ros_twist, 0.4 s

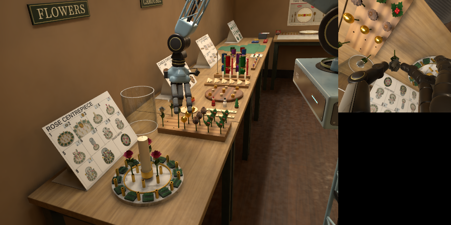R 625 -313 222, 9 3 -100, -41 91 -1, 30, tips 0 -28 176, 30 109 169, 0 25 178, -30 109 169. Camera 377 817 692, 23 -88 -41, -97 -22 -7

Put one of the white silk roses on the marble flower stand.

twist: {linear: {x: -0.026, y: 0.235, z: 0.023}, angular: {x: 0.00, y: 0.00, z: 0.14}}
gripper: {position: 0.015}
thumb: {thumb_x: 0.000, thumb_y: 0.000, thumb_z: 0.000}
index: {index_x: 0.000, index_y: 0.000, index_z: 0.000}
middle: {middle_x: 0.000, middle_y: 0.000, middle_z: 0.000}
ring: {ring_x: 0.000, ring_y: 0.000, ring_z: 0.000}
